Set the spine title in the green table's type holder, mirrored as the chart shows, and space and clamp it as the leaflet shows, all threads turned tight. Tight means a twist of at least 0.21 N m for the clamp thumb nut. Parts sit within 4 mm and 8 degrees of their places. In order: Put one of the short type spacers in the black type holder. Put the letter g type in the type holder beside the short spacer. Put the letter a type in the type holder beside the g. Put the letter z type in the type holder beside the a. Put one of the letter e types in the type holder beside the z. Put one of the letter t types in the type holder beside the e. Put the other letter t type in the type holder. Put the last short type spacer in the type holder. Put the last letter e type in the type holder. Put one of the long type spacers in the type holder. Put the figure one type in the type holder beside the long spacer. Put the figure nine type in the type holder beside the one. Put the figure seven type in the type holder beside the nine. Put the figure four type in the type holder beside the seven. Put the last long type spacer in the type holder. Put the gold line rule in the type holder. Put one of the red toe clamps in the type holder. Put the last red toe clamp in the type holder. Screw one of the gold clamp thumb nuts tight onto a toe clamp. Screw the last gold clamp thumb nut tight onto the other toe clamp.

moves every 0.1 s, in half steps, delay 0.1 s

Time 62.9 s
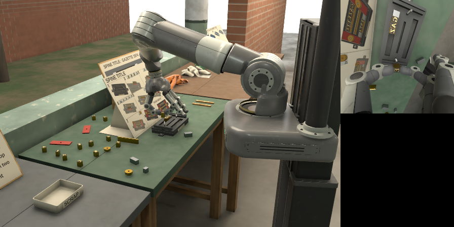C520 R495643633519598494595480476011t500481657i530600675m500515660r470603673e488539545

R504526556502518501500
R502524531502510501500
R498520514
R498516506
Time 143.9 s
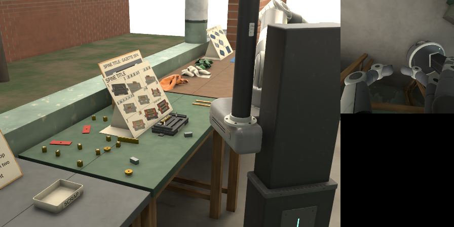C520 R684643635494599491490490401017t500479657i530622659m500519660r470625657e604532606

R497500501 B500500463
B500500470
B500500477
B500500484
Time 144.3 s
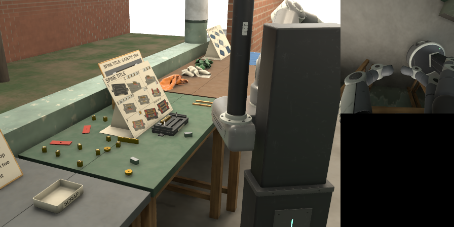C520 R697643624493599491479490403017t500479657i530622659m500519660r470625657e616532603

R499498502 B500500492
B503500501
R497500501 B513500511
B527500521
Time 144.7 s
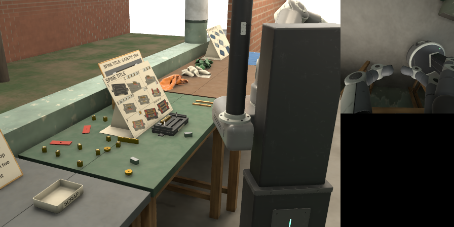C520 R699643623493599492478491403017t500479657i530622659m500519660r470625657e619532603

B540501530
R498502506 B550502539
B556502542
B558502543
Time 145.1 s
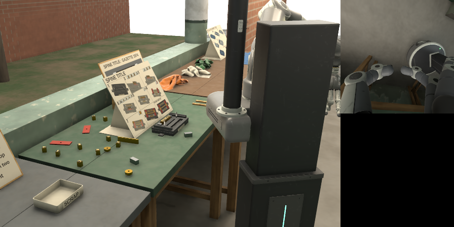C520 R684643653494599491488491401017t500479657i530622659m500519660r470625657e608532622

R500500500 B556502542
B552502539
B544501532
B532501523
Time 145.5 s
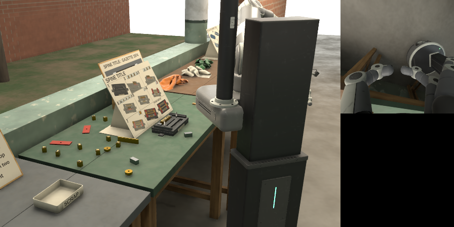C520 R660643688496599490500490400017t500479657i530622659m500519660r470625657e589532648

R504498495 B517500514
hold
R504498495
hold
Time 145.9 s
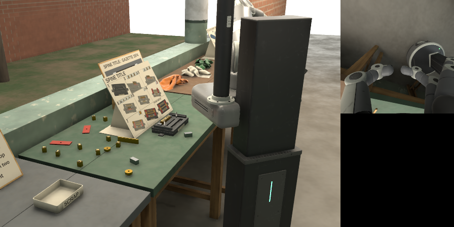C520 R654643697496599490504490401017t500479657i530622659m500519660r470625657e581532657

hold
hold
hold
R486496496500490500500
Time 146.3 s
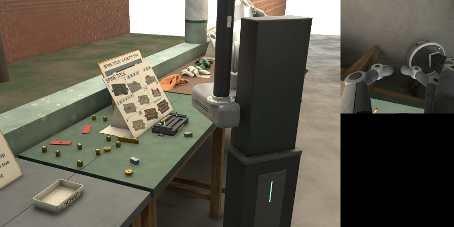C520 R654643697496599490504490401017t500479657i530622659m500519660r470625657e581532656

R466492492500474500500t500499501m500501500
R435486485501454498500
R407478479500434496500t500499500
R389474474500420496500m500501500
